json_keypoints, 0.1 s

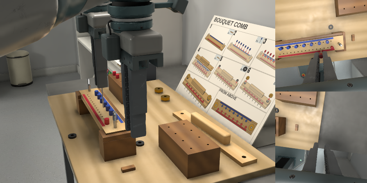R 452 -432 184, 0 0 -100, -2 -100 0, 18. L 469 -161 178, 0 1 -100, -2 -100 -1, 11. Camera 273 -921 441, 33 88 -35, 93 -37 -3
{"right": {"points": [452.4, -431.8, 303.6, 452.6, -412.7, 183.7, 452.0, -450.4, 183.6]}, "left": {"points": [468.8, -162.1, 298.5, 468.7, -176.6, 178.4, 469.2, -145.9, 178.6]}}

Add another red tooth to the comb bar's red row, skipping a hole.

{"right": {"points": [452.5, -430.9, 304.0, 452.8, -411.9, 184.0, 452.2, -449.5, 183.9]}, "left": {"points": [463.7, -170.4, 297.5, 463.6, -180.7, 177.5, 463.9, -160.7, 177.5]}}
